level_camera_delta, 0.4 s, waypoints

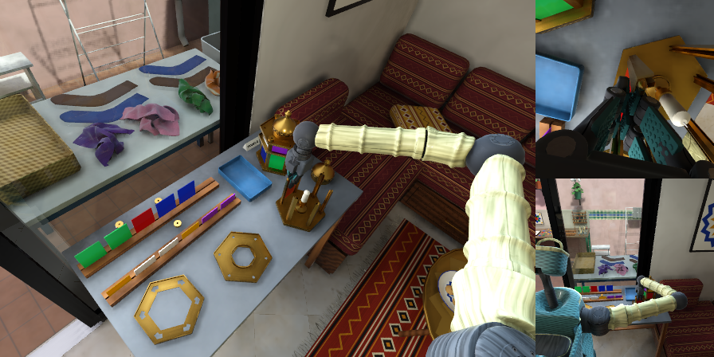R 204 830 677, 0 100 0, 73 0 -69, 2. Base. Camera 948, 10 77 63, 99 -13 0

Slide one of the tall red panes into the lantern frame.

R500512500500500500498 B500500500
